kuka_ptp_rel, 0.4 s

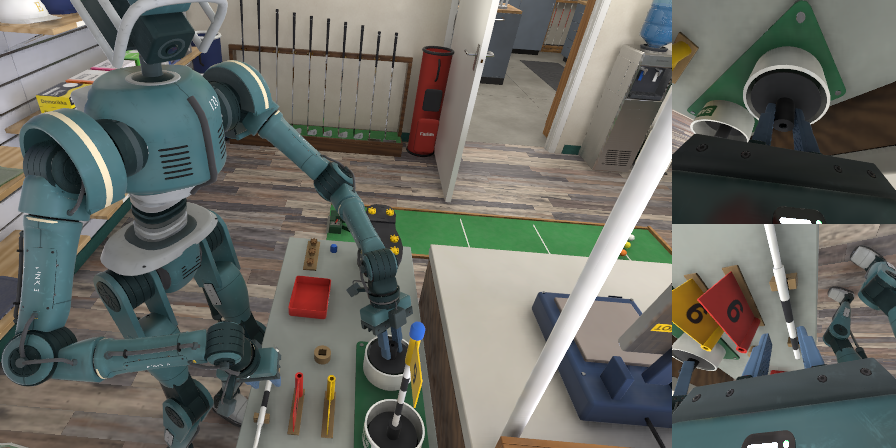R joints 13 35 -33 105 53 -79 -84, 393 -151 55, 7 40 -91, -86 -43 -26, 36. L joints 52 13 -65 64 -137 67 23, 588 53 69, 32 -14 -94, 40 92 0, 25. Torso joints 469. Base. Camera 750 -583 836, -37 74 -56, 87 49 6

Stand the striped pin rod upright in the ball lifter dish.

R: PTP_REL {A1 -1.84, A2 -1.39, A3 -0.35, A4 -4.58, A5 -1.50, A6 4.06, A7 -2.91}
L: PTP_REL {A1 -1.16, A2 -0.98, A3 -0.62, A4 -3.14, A5 -0.52, A6 -2.98, A7 -0.85}
L: GRIP(0.0)
